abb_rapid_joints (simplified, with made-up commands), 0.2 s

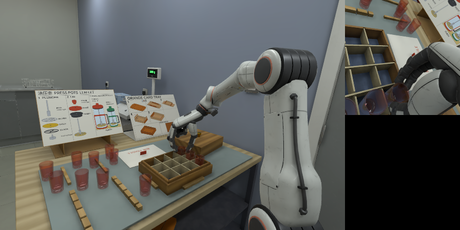R joints 35 10 100 17 79 -117, 551 -182 932, 0 0 -100, 72 69 0, 36, tips 21 37 177, 34 95 178, 9 94 178, -14 61 79, -31 59 73. Torso joints 370. Base. Camera 4 405 1278, 71 -66 -23, -67 -74 6
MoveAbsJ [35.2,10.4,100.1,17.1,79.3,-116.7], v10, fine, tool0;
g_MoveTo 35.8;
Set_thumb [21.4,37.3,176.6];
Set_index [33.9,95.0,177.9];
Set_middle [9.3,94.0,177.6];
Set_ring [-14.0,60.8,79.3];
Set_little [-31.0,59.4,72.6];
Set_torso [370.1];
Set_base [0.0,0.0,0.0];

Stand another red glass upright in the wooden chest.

g_MoveTo 21.5;
Set_thumb [21.4,40.4,176.6];
Set_index [33.9,94.0,177.9];
Set_middle [9.3,92.0,177.6];
Set_ring [-14.4,60.6,79.4];
Set_little [-30.4,59.4,72.7];
Set_base [0.0,-0.2,0.0];
